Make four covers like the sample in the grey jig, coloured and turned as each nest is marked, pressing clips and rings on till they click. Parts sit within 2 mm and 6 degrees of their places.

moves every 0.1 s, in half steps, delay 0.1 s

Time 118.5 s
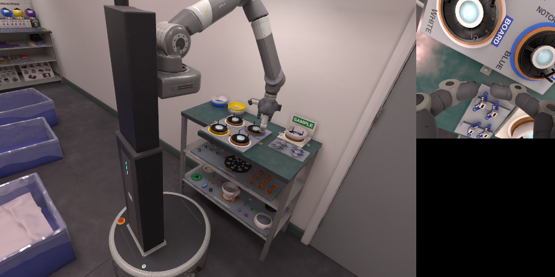C532 R584648517499600500532500595015t500477657i530621660m500516659r470621660e532495536

R606506451499552498500
R606508451499552498500
R605512454501552497500
R602516456501550497500e542580477
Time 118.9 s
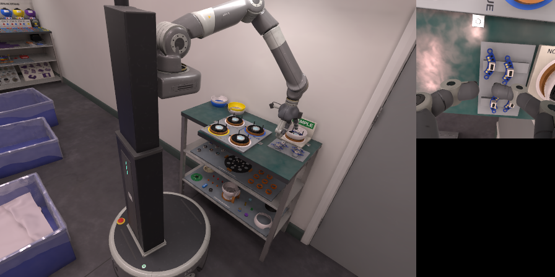C532 R611650505499600499570501571016t500479658i530624657m500518660r470625657e544514533

R586526461501542497500
R568534470501534497500
R546532479501522497500
R528526488501512497500
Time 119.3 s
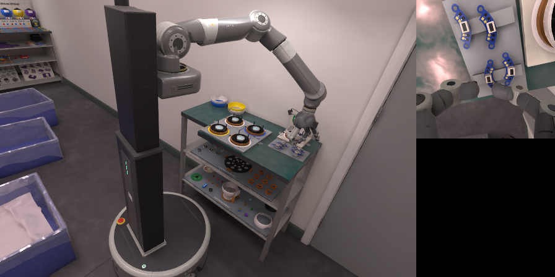C532 R627656498499600499587501550016t500479658i530624657m500519660r470625657e551530527

R514514496501506497500
hold
hold
hold
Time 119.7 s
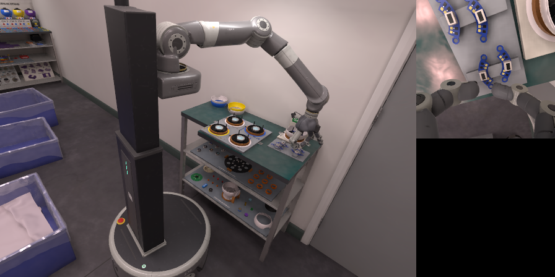C532 R628658498500600500588501547016t500479658i530624657m500519660r470625657e552533526

R497516499
R496530500500498500500
R496534500
R498528501
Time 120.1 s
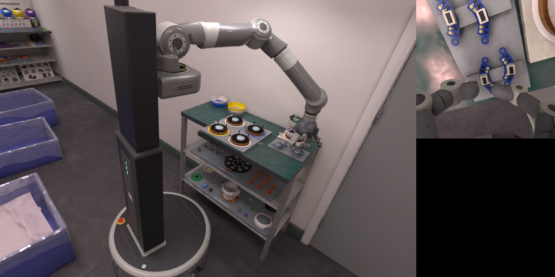C532 R628662498499600500588501548016t500479658i530624657m500519660r470625657e553534525

R498518501
R498512501
hold
hold
